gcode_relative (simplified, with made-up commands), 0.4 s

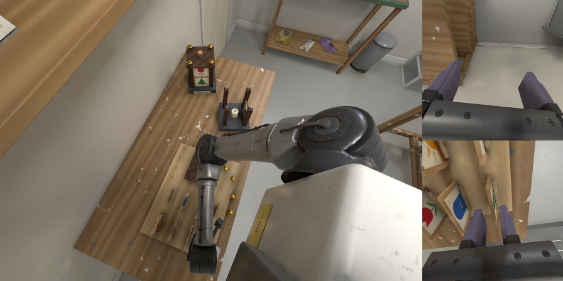R 140 84 115, 0 0 -100, -99 -13 0, 24. L 279 518 287, 0 0 -100, 0 100 0, 94. Base. Head -62 68. Camera 186 -50 861, 17 -33 -93, -89 -46 0

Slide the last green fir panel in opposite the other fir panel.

T1 G91 G1 X-0.1 Y-0.2 Z-19.6
